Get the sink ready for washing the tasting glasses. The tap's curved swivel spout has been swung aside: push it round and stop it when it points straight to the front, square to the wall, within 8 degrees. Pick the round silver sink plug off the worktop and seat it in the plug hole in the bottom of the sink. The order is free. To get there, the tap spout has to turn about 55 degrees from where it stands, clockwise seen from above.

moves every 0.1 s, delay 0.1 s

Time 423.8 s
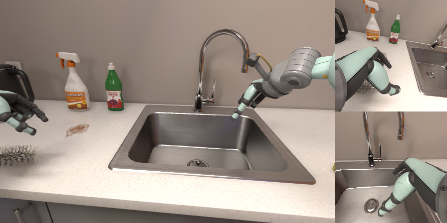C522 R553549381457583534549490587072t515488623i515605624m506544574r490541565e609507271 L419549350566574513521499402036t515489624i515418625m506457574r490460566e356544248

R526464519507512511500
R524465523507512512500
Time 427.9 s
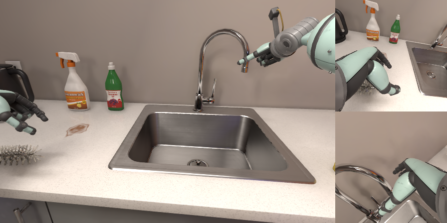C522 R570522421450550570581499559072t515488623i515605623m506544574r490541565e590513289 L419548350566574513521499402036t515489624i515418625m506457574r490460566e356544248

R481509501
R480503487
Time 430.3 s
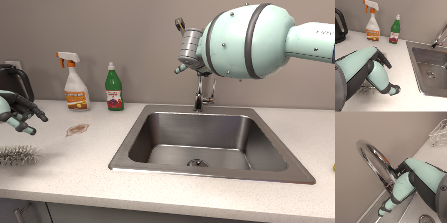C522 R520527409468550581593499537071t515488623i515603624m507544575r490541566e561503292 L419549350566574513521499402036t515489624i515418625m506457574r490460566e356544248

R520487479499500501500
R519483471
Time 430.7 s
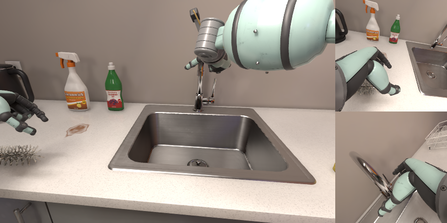C522 R528522401468550580593500537071t515488623i515603624m506544574r490541566e571497286 L419549350566574513521499402036t515489624i515418625m506457574r490460566e356544248

R510489460e519489483
R508494465
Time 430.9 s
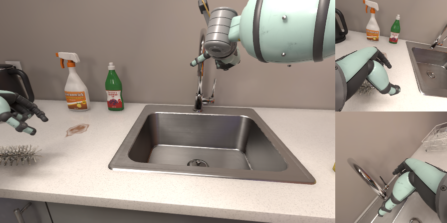C522 R531518393468550581593500537071t515488623i515603624m506544574r490541566e578493281 L419549350566574513521499402036t515489624i515418625m506457574r490460566e356544248

R505497472
R502499482500500500500
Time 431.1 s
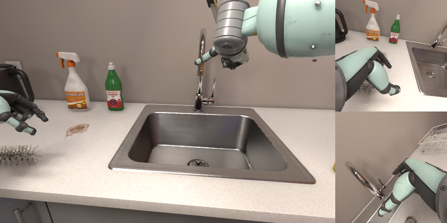C522 R533517386468550581593500537071t515488623i515603624m506544574r490541566e582490276 L419548350566574513521499402036t515489624i515418625m506457574r490460566e356544248

hold
hold
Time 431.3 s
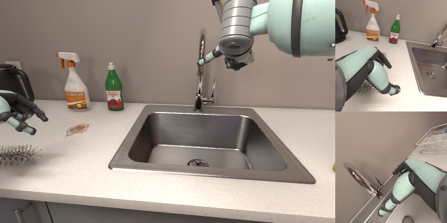C522 R534517382468550581593500537071t515488623i515603624m506544574r490541566e584489274 L419548350566574513521499402036t515489624i515418625m506457574r490460566e356544248

hold
R500499498
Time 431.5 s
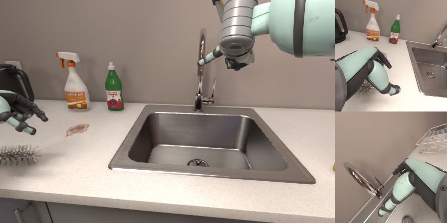C522 R534517381468550581593500537071t515488623i515603624m506544574r490541566e585489273 L419548350566574513521499402036t515489624i515418625m506457574r490460566e356544248

hold
hold
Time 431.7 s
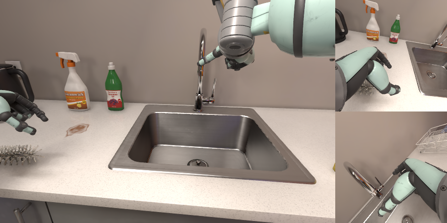C522 R534517381468550581593500537071t515488623i515603624m506544574r490541566e585489273 L419548350566574513521499402036t515489624i515418625m506457574r490460566e356544248

hold
hold
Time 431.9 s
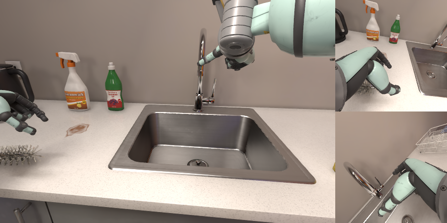C522 R534517381468550581593500537071t515488623i515603624m506544574r490541566e585489273 L419548350566574513521499402036t515489624i515418625m506457574r490460566e356544248

hold
hold
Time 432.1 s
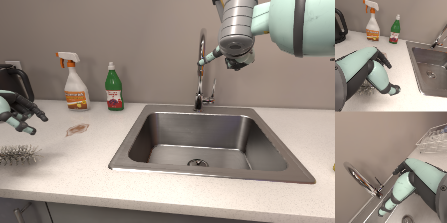C522 R534517381468550581593500537071t515488623i515603624m506544574r490541566e585489273 L419548350566574513521499402036t515489624i515418625m506457574r490460566e356544248

hold
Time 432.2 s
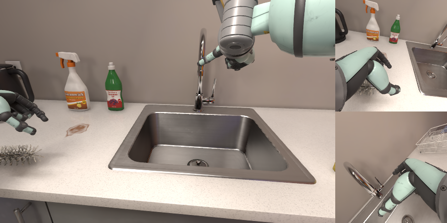C522 R534517381468550581593500537071t515488623i515603624m506544574r490541566e585489273 L419548350566574513521499402036t515489624i515418625m506457574r490460566e356544248

hold
hold
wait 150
done
